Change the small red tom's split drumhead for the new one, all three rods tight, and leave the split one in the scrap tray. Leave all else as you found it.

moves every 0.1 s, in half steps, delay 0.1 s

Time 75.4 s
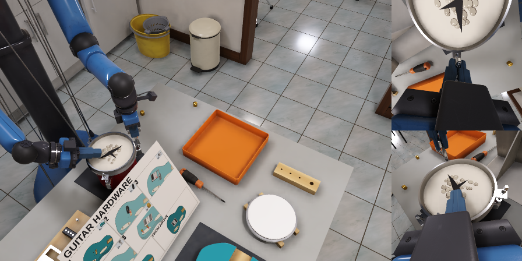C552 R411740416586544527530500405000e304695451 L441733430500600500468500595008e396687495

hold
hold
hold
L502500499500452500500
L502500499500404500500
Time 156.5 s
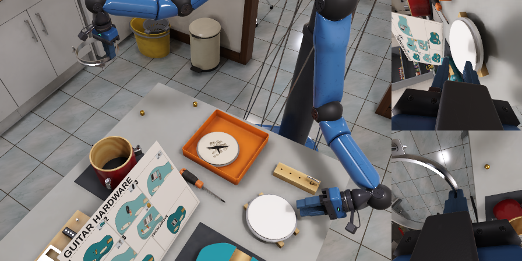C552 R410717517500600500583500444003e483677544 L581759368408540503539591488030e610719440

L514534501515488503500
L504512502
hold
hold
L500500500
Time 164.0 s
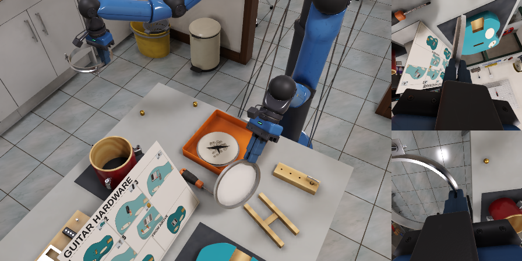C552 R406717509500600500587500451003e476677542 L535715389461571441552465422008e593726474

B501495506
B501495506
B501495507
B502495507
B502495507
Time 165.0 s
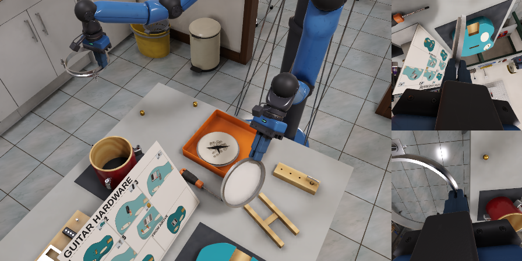C552 R404717503500600500590500456003e472677541 L540715391464571439556465425008e592726478

B501495506
B501496506
B501495507
B502495507
B501495506
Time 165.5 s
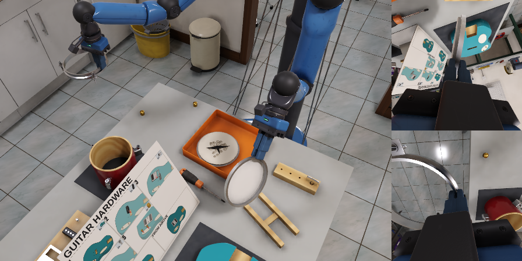C552 R403717501500600500591500458003e471677540 L542715391465571438558465427008e592726481

B501496505
B501496505
B501496505
B501496505
B501497505
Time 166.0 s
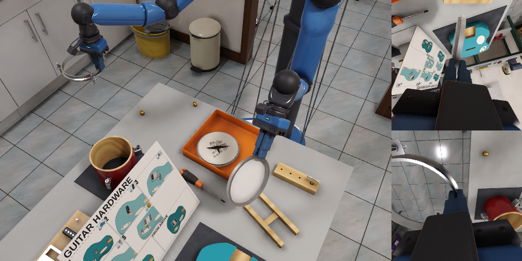C552 R402717499500600500592500460003e469677539 L543715392466571438560465428008e591726482

B501497504
B500497504
B500497503
B501498503
B501498503
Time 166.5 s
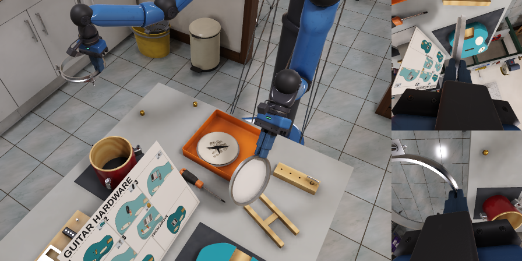C552 R402717497500600500592500461003e468677539 L544715393467571437561465429008e591726483

hold
B500499501
hold
B500499501
hold
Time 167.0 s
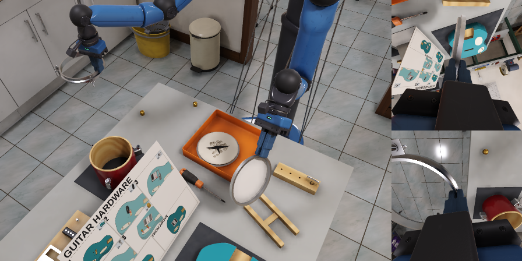C552 R402717497500600500592500462003e468677538 L544715393468571437561465429008e591726484

B500498503
B501496506
B502493509
B502492510
B502492511
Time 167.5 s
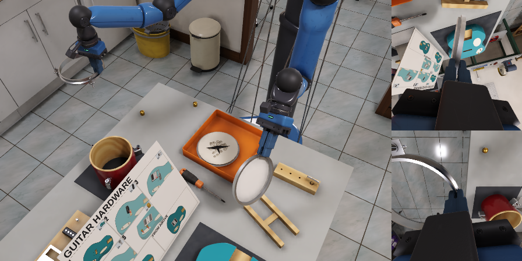C552 R401717494500600500593500464003e466677537 L546715394469571436563465431008e591726486

B502492510
B502493508
B501496505
hold
B500500501
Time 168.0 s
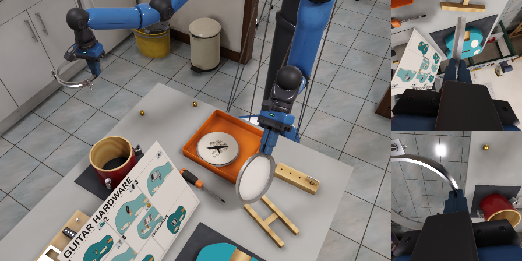C552 R400717492500600500594500466003e464677537 L548715395471571435564465432008e590726488

hold
B500499501
B500498502
B500498503
B501498502
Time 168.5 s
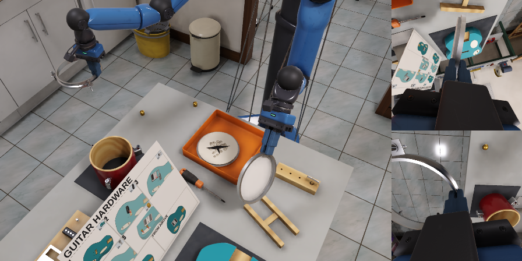C552 R400717491500600500594500467003e464677536 L549715395471571435565465433008e590726489

B501498503
B501497504
B500497504
B501497504
B501497504
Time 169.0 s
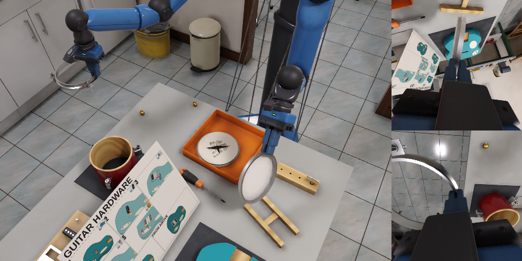C552 R400717490500600500595500469003e463677536 L550715396472571435566465434008e590726490

B501496505
B500496505
B501496506
B501496506
B501495506
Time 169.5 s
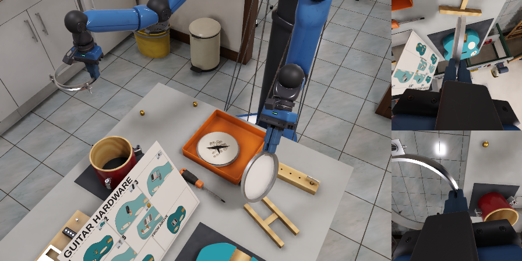C552 R400717487500600500596500471003e461677535 L551715397474571434567465435008e589726492

B501495506
B502495506
B501495507
B501495507
B501495507
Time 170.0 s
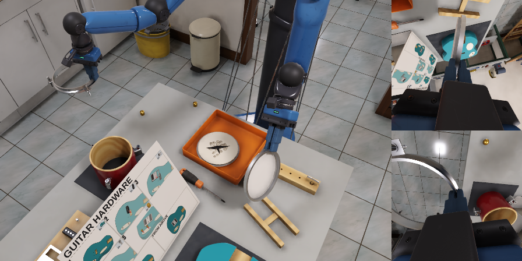C552 R399717485500600500596500473003e460677534 L553715398475571434569465437008e589726494

B501495507
B501495507
B502495507
B502494507
B501494506
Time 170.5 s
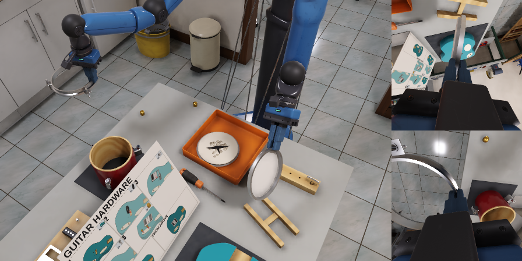C552 R399717482500600500597500476003e458677532 L555715399477571433571465439008e588726496

B501495506
B501495507
B501495507
B501495506
B501496506
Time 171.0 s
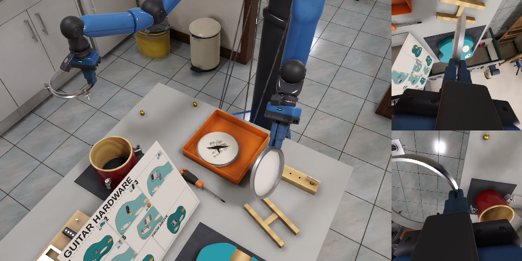C552 R398717479500600500598500478003e456677531 L556715401479571432572465440008e587726498

B501496506
B501496505
B501496505
B501496505
B501496505
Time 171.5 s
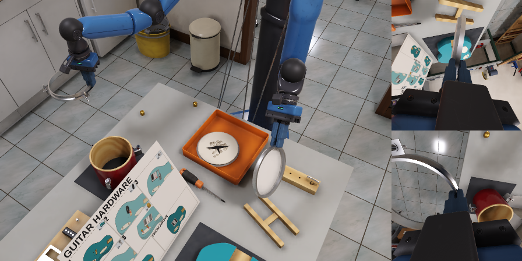C552 R398717477500600500598500480003e455677530 L557715402480571432573465442008e586726500

B501497504
B500498503
B500498503
B501498503
B501498503
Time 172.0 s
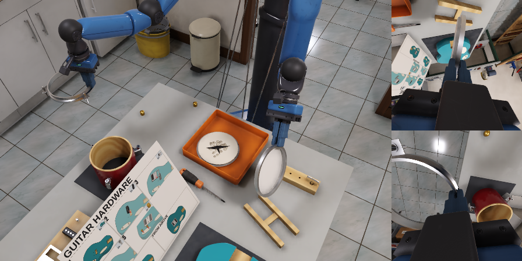C552 R398717476500600500598500481003e454677529 L558715402481571432574465443008e586726501

B500498502
B500498502
hold
hold
hold
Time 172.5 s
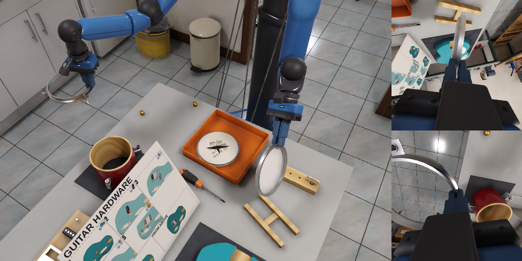C552 R398717475500600500598500482003e454677529 L559715403481571432574465443008e586726501

B501498503
B501496506
B501493509
B502492510
B502491511
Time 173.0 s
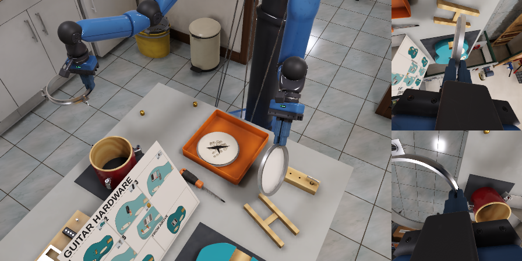C552 R398717472500600500599500484003e452677528 L560715404483571431576465445008e585726503

B502492510
B502494508
B501496505
hold
B500500501
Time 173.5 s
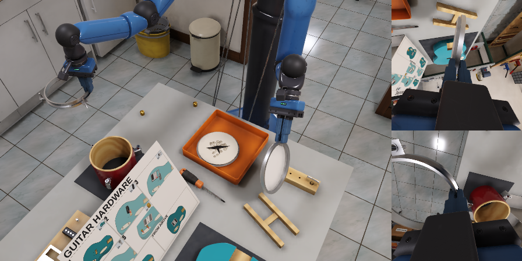C552 R397717470500600500599500487003e451677527 L562715406485571431577465447008e584726506

hold
B500499501
B500498502
B501498503
B501498503
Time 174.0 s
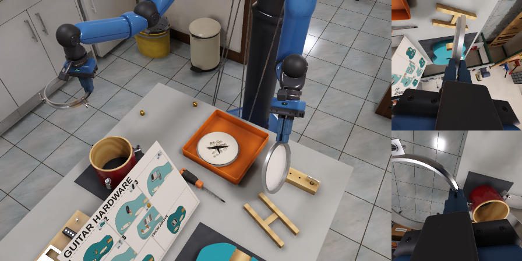C552 R397717469500600500599500487003e450677526 L562715406485571431577465447008e584726506

B500498503
B500498503
B501497504
B501496504
B501496504
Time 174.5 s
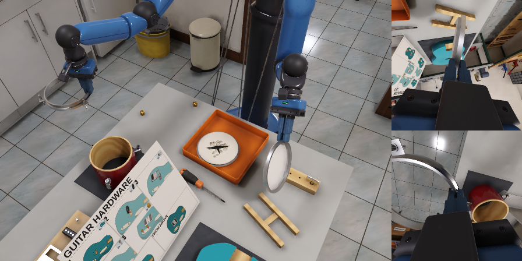C552 R398717468500600500599500489003e450677526 L563715407486571431578465448008e583726507

B501497505
B501496506
B501496505
B501496505
B501496506
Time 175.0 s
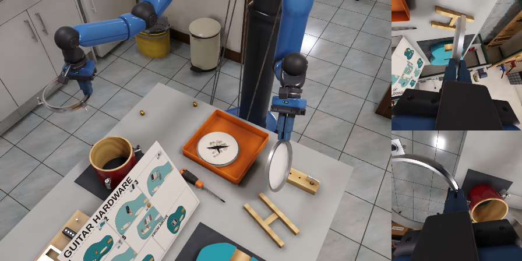C552 R398717466500600500600500490003e448677524 L564715408487571430579465450008e582726508

B501495507
B501495507
B501495507
B501495506
B501494506
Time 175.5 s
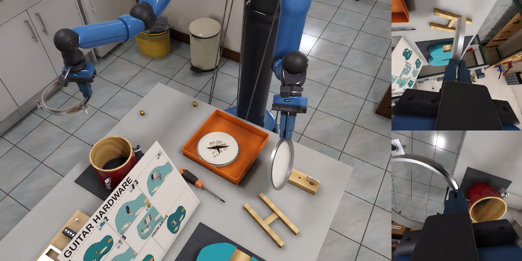C552 R398717463500600500600500493003e447677523 L566715409489571430580465452008e581726510

B501494507
B502495507
B502495507
B501495507
B501495507
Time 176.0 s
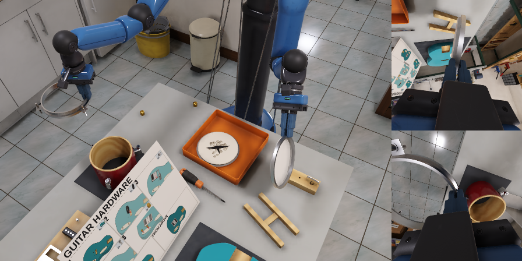C552 R398717460500600500600500496003e445677522 L567715411491571430582465454008e580726513

B501495507
B501495507
B501495506
B501495506
B501495506
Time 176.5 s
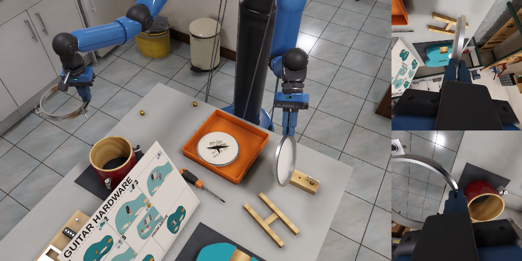C552 R398717458500600500600500498003e444677520 L569715413493571430583465456008e579726514

B501496506
B501496505
B501496505
B501496505
B501497505
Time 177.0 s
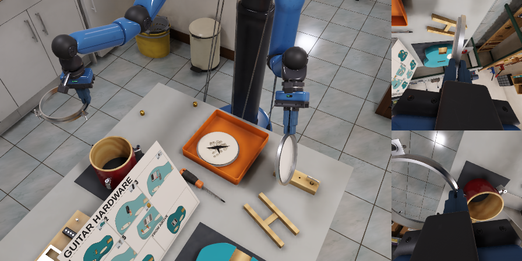C552 R398717455500600500600500500003e443677519 L570715414494571429584465458008e578726516

B501497504
B501497504
B500497503
B500498503
B501498502
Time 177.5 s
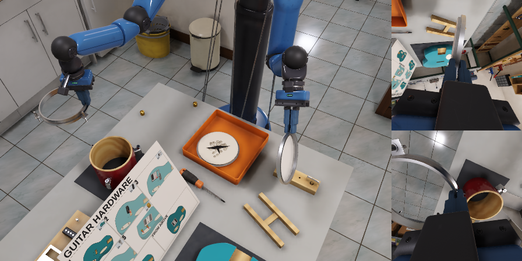C552 R398717454500600500600500502003e442677518 L570715415495571429584465459008e577726517

B501498502
hold
B500500501
hold
hold
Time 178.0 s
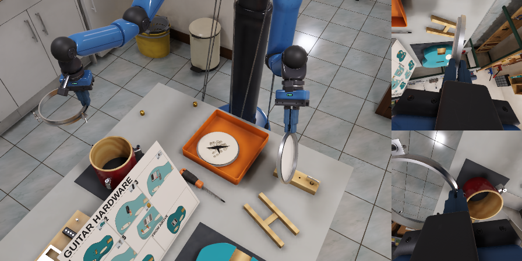C552 R398717453500600500600500502003e442677518 L571715415496571429584465459008e577726517

hold
hold
hold
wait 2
L498484492496514477500
L493466483494532453500
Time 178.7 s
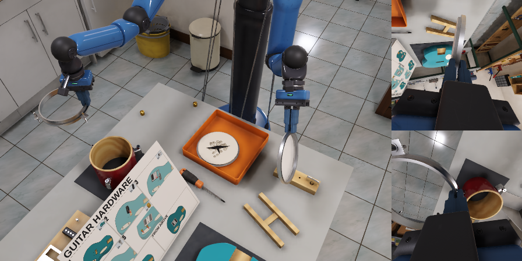C552 R398717453500600500600500502003e442677518 L570714414498570429580458456008e577726516

L483446478492544433500
L470432476490552418500
L459424480491554411500
L453422485492554408500
L446422494494554407500
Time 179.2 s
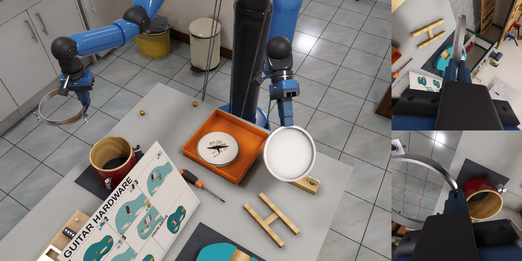C552 R398717453500600500600500502003e442677518 L560694408514559420493420440008e570723502

L440426499496552408500
L435430502498550407500
L430436505499550404500
L422442508498546402500
L415448509496544403500
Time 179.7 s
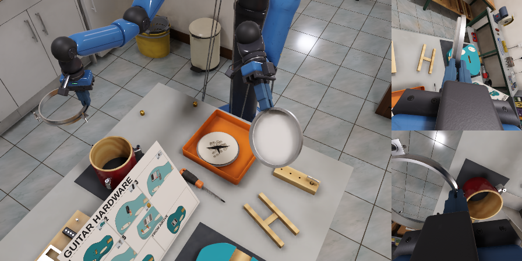C552 R398717453500600500600500502003e442677518 L540676410521540411413467464008e557719497

L405458507496542403500
L398464507494538404500
L394474507491534411500
L390484505490530416500
L388496506487526425500
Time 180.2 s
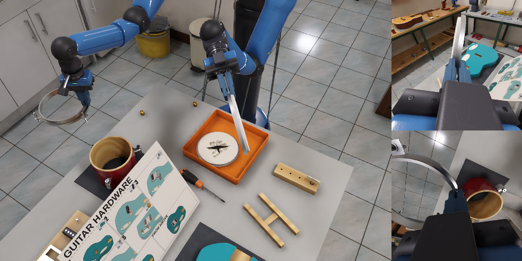C552 R398717453500600500600500502003e442677518 L514669411517519403409540492008e546717501

L389506507486524434500
L390514509485524442500
L391520511486524446500
L395530513487522452500
L397536517487522457500
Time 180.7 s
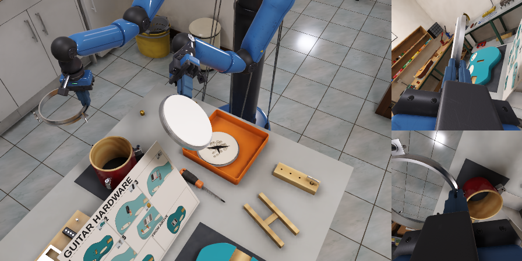C552 R398717453500600500600500502003e442677518 L483674414501500400444583500008e542716505

L401544519487522461500
L402550521488522466500
L407556523488522470500
L411564525489522472500
L417570528492522474500
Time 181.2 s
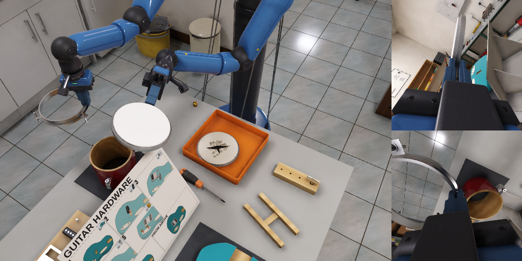C552 R398717453500600500600500502003e442677518 L454690421477491403476597497008e539715508

L423576530493522476500
L430580530495522480500
L436584529496520481500
L444590531499520482500
L450596533501520486500
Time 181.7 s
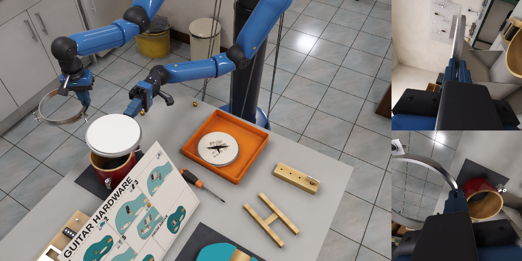C552 R398717453500600500600500502003e442677518 L437711428459493409493600495008e536714510

L460600532503520489500
L471598530504518491500
L485588522506512494500
L494568515506508499500
L499536507
